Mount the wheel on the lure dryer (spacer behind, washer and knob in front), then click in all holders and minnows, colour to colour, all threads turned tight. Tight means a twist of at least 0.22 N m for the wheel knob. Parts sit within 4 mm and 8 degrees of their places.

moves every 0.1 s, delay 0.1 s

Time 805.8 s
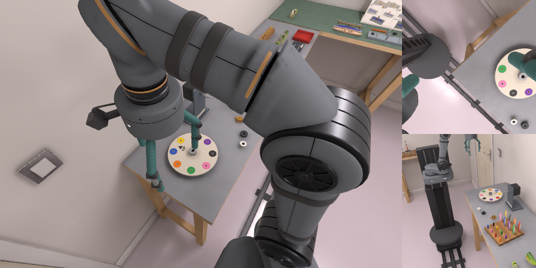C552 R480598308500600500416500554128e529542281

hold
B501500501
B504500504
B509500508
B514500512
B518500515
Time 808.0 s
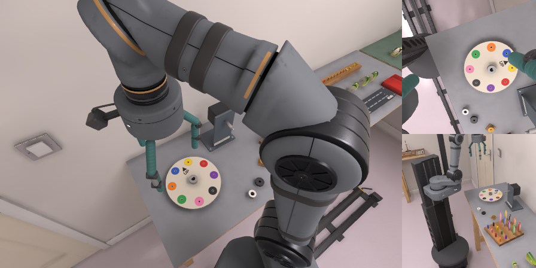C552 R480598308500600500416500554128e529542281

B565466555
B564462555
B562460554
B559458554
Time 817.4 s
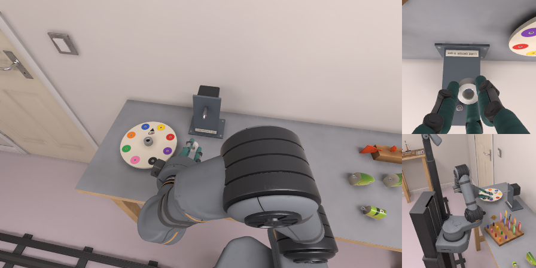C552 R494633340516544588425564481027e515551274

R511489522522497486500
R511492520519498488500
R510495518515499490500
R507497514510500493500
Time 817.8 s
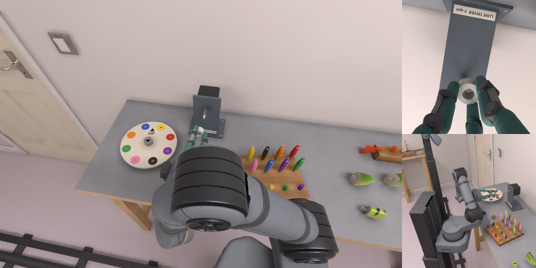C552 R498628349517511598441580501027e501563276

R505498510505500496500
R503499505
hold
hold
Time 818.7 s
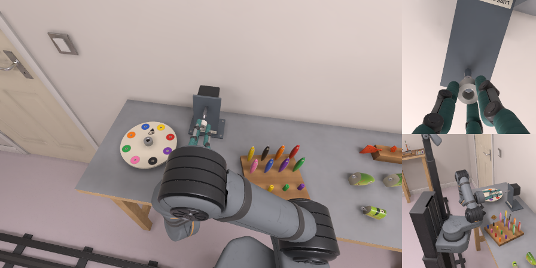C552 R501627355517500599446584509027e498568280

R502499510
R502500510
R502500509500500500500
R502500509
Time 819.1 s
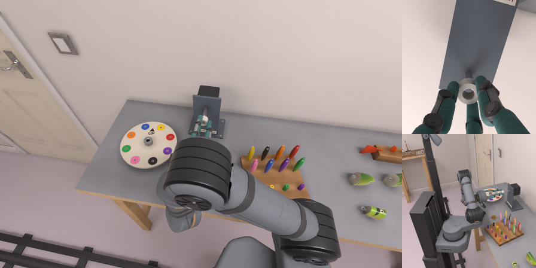C552 R502626359517500598446584509027e499568284

R502500509
R502500509
R501500509
R502500512
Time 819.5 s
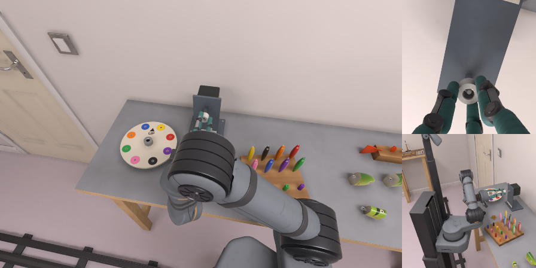C552 R502626363517500598446584509027e501568287

R503500515
R503500516
R503500515
R502500512
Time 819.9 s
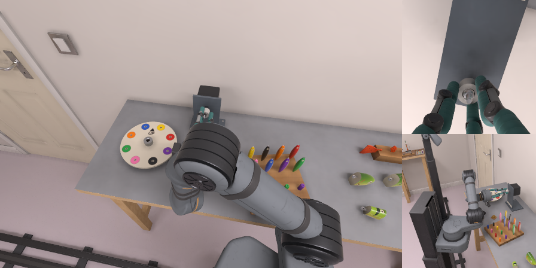C552 R504626369518500598446584509027e503569292

R502500509
R501500506
R501500503
hold
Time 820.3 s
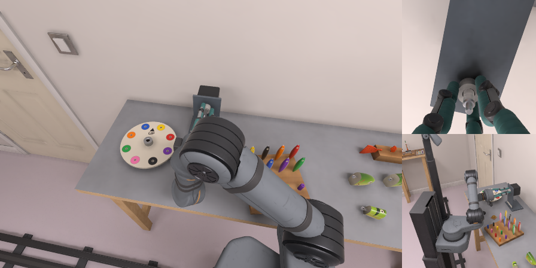C552 R504626373517500598446584509027e505569295

hold
R500500502500500500516
hold
hold
hold
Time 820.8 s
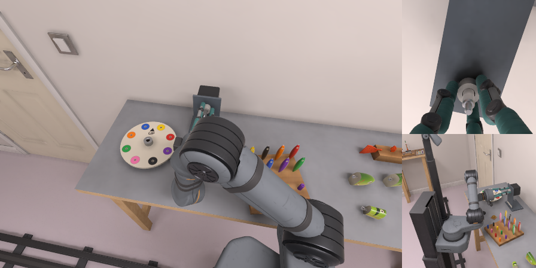C552 R504626374518500598446584509033e505569295

hold
hold
R500500496
R499500489
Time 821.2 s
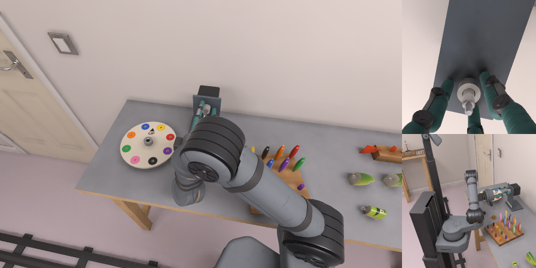C552 R504626374518500598446584509043e505569295

R496500477498500501500
R492499464493500501500
R490497453487501502509
R489496446481501503500
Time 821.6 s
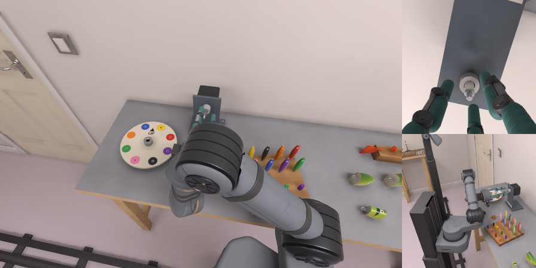C552 R503626364517505598446584505043e504565287

R487495451480501504500
R485492465483501503500
R483493486486501502500
R484495508487500502500
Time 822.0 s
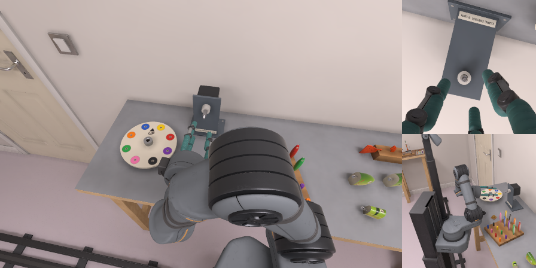C552 R497624344517531594442580484052e515550274

R489498519490500502500
R497501518494500501500
R500502511
R500501504
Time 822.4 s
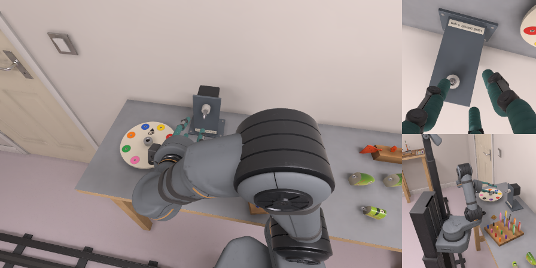C552 R493623349517545588440575473052e521547277

R500500501500500501500
R500500500
hold
B498504500
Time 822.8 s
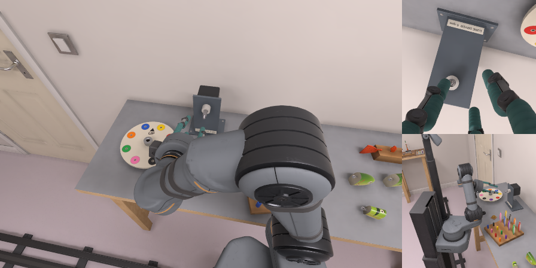C552 R493623350516546587439574472052e521547278

B494516500
B488530500
B483538500
B484538501
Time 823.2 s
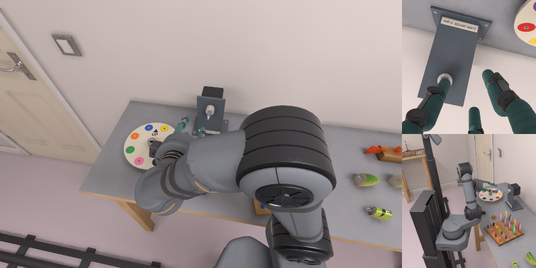C552 R492623350516546588439574472052e520547278

B488529501
R503500501500500500500 B494513500
hold
hold
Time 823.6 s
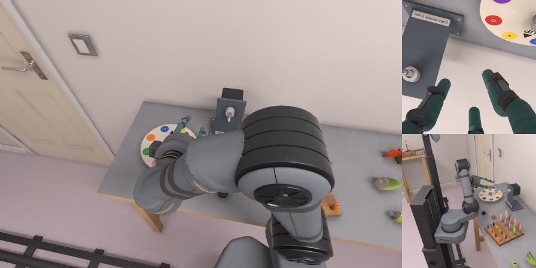C552 R493623350516546587440575472052e522547278

hold
hold
hold
hold
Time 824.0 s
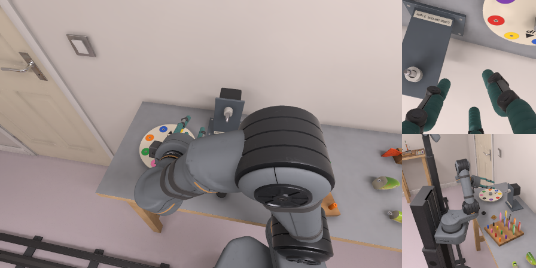C552 R493623350516546588440575472052e521547278

R499498495498499499500
R495496490495499498500
R487496491488497497500
R480498496481495495500
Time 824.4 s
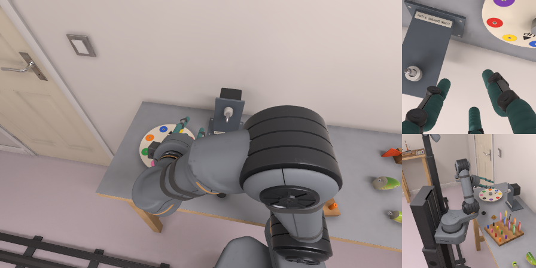C552 R492622348516548586441574469052e522546277

R475504505477493494500
R472509512474491495500
R473515515473489496500
R476519516474488496500
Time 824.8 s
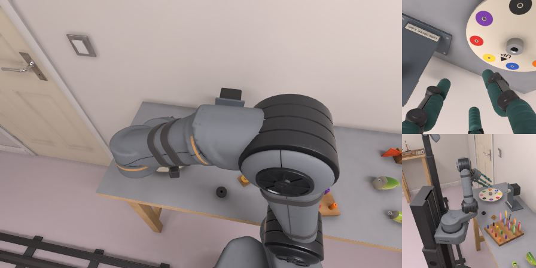C552 R481624349513573567451563440052e522546282

R480523516474487498500
R482526514474486499500
R486528512475486500500
R489529510476486502500
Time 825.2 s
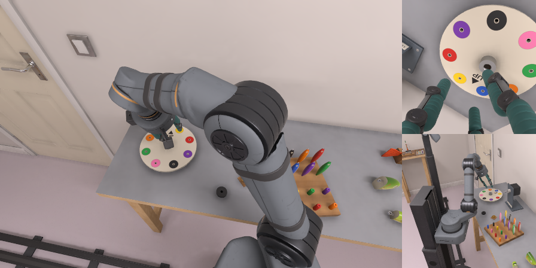C552 R472633356507593535467535413052e513552296

R492527508479488502500
R495523506484490502500
R497518502490494502500
R499513501495497502500
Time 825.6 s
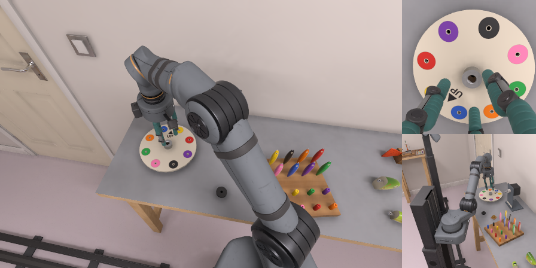C552 R468644359501600505483505402052e506565312

hold
R500502501
hold
hold
